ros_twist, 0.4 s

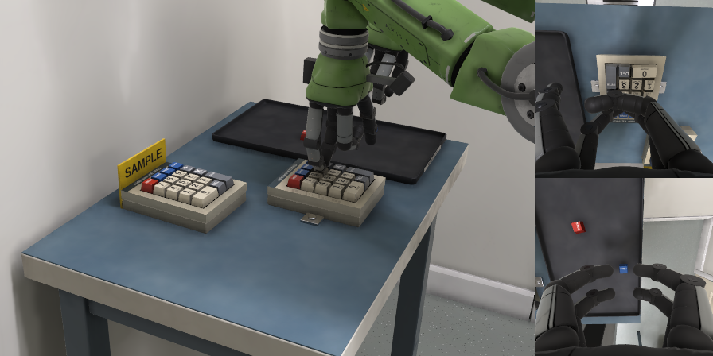R 439 -215 63, 15 0 -99, -1 -100 0, 24, tips 18 -20 131, 18 20 131, -18 20 130, -18 -20 131. L 410 27 53, 0 0 -100, 1 100 0, 44, tips 18 -29 103, 18 -90 138, -18 -6 147, -18 7 147. Base. Camera 126 841 452, 38 -81 -44, -90 -44 2

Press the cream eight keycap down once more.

right_twist: {linear: {x: 0.005, y: -0.001, z: -0.002}, angular: {x: 0.00, y: 0.01, z: 0.00}}
right_gripper: {position: 0.024}
right_thumb: {thumb_x: 0.000, thumb_y: 0.000, thumb_z: 0.000}
right_index: {index_x: 0.000, index_y: 0.000, index_z: 0.000}
right_middle: {middle_x: 0.000, middle_y: 0.000, middle_z: 0.000}
right_ring: {ring_x: 0.000, ring_y: 0.000, ring_z: 0.000}
left_twist: {linear: {x: 0.010, y: 0.046, z: 0.031}, angular: {x: 0.00, y: 0.01, z: 0.00}}
left_gripper: {position: 0.044}
left_thumb: {thumb_x: 0.000, thumb_y: 0.000, thumb_z: 0.000}
left_index: {index_x: 0.000, index_y: 0.000, index_z: 0.000}
left_middle: {middle_x: 0.000, middle_y: 0.000, middle_z: 0.000}
left_ring: {ring_x: 0.000, ring_y: 0.000, ring_z: 0.000}
cmd_vel: {linear: {x: 0.001, y: 0.000}, angular: {z: -0.001}}
